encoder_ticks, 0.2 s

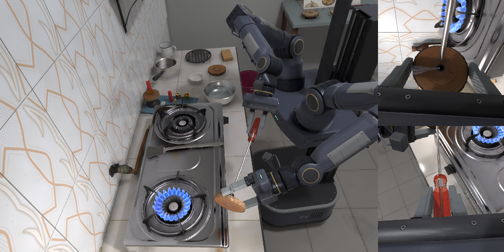R joints -30 61 55 84 96 -49 50, 366 329 274, 35 60 -72, 86 -50 0, 25. L joints 103 34 67 105 84 14 -56, 484 545 227, 94 6 -35, -35 1 -94, 92. Torso joints 480. Base. Camera 569 955 932, 1 -73 -69, -99 8 -11
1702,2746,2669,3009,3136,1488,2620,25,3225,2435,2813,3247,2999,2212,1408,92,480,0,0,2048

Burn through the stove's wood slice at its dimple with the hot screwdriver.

1746,2723,2682,3045,3148,1482,2610,0,3224,2436,2813,3245,2999,2211,1408,82,480,0,0,2048
